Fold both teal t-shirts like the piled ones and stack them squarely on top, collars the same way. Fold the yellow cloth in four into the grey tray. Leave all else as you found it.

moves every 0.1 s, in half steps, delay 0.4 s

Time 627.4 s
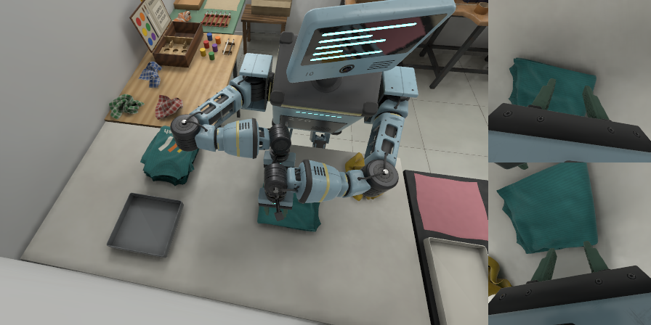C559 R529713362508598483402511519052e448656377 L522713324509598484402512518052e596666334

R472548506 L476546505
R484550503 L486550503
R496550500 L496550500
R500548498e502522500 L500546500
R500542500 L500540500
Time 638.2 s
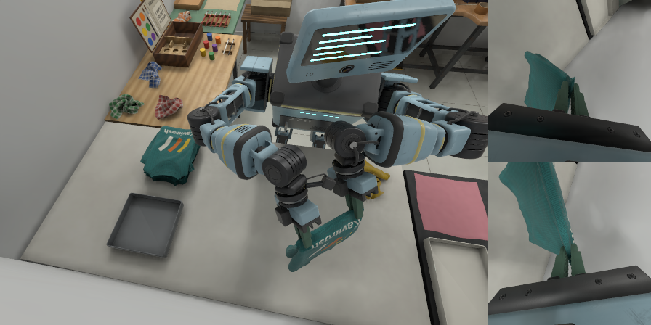C559 R535652284528579445537438430007e469636367 L568652301528579445536438430007e629618339

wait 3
B500497496
B500493489
B500488482
B500484476
B500479470
B500476463
B500472458
B500469454
R496500500 B500467450
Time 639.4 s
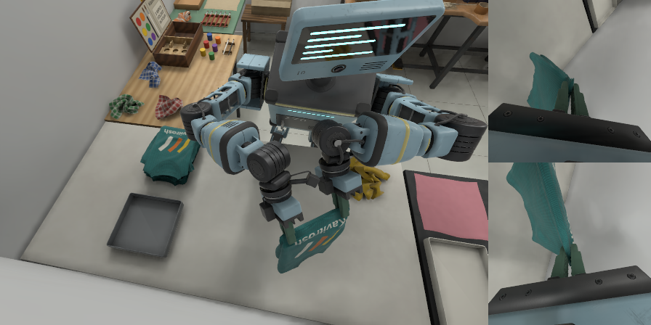C559 R523652287525579444533438429007e461636373 L557652302526579444533438429007e620619337

L498500502500500500500 B499465447
B499464445
B499463444
B499462443
B500463444
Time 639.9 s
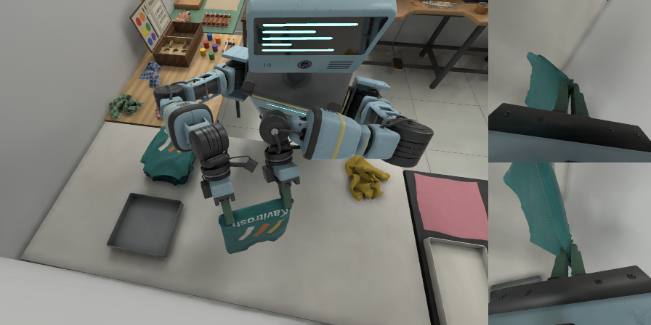C559 R483652301516579441521438424007e436636395 L519652310516579440521438424007e587618335

B500464445
B499465447
B499467451
B500470455
B500473459
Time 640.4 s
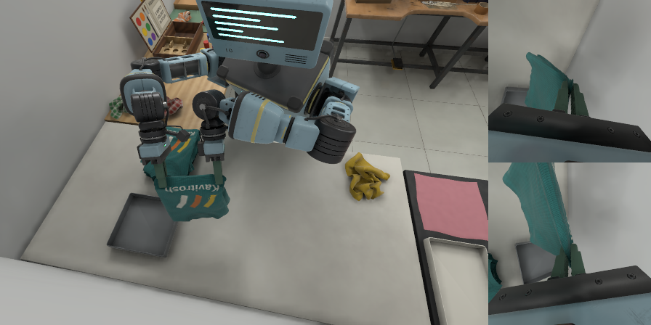C559 R436652328503579438505438421007e410636431 L473652330503578438505438422007e545619339

L504502498 B500477464
B500481471
B500485477
B500489484
B500494491
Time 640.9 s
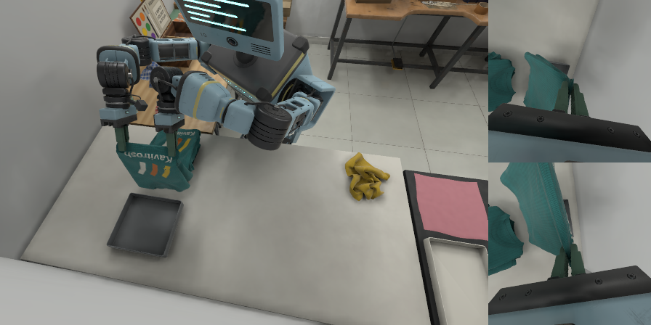C559 R401652359492579439491438422007e394636465 L438652354492578438491438422007e510618350

hold
hold
R502500498500500500500 L502500498500500500500
hold
hold
